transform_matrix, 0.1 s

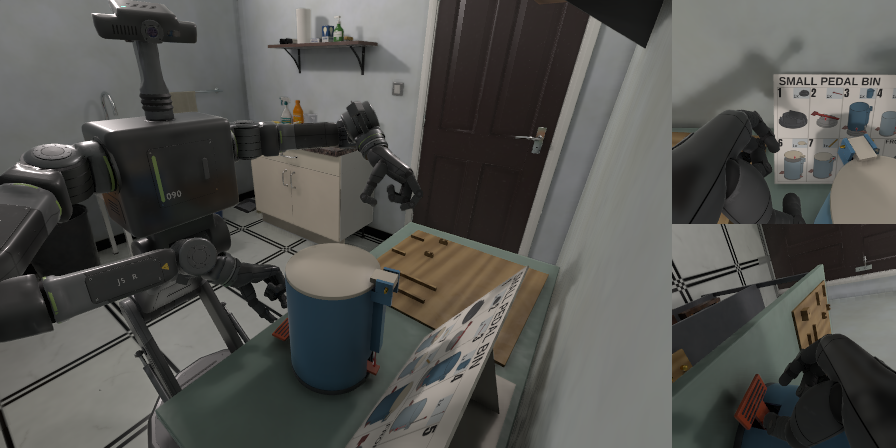R 377 -5 899, 56 13 -82, -22 97 0, 19, tips 15 23 125, 16 71 125, 7 44 75, -10 40 66, -21 39 59. L 534 174 1124, 17 -56 -81, -95 -30 1, 30, tips 16 -16 107, 16 -78 108, 6 -43 74, -10 -40 66, -21 -39 59. Base. Camera 825 -353 1383, -56 70 -44, 78 63 1
right matrix: -0.799 -0.223 0.558 0.377 -0.184 0.975 0.126 -0.005 -0.572 -0.002 -0.820 0.899; gripper: 0.019; thumb: 0.015 0.023 0.125; index: 0.016 0.071 0.125; middle: 0.007 0.044 0.075; ring: -0.010 0.040 0.066; little: -0.021 0.039 0.059
left matrix: 0.249 -0.953 0.173 0.534 -0.771 -0.303 -0.561 0.174 0.587 0.006 -0.810 1.124; gripper: 0.030; thumb: 0.016 -0.016 0.107; index: 0.016 -0.078 0.108; middle: 0.006 -0.043 0.074; ring: -0.010 -0.040 0.066; little: -0.021 -0.039 0.059
base: 0.000 0.000 0.000

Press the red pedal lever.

right matrix: -0.814 -0.213 0.540 0.385 -0.178 0.977 0.117 -0.003 -0.552 -0.001 -0.834 0.889; gripper: 0.042; thumb: 0.015 0.006 0.125; index: 0.015 0.088 0.125; ring: -0.010 0.041 0.066; little: -0.021 0.039 0.060
left matrix: 0.248 -0.953 0.174 0.534 -0.771 -0.303 -0.561 0.174 0.587 0.005 -0.810 1.124; thumb: 0.015 -0.016 0.107; ring: -0.010 -0.040 0.065
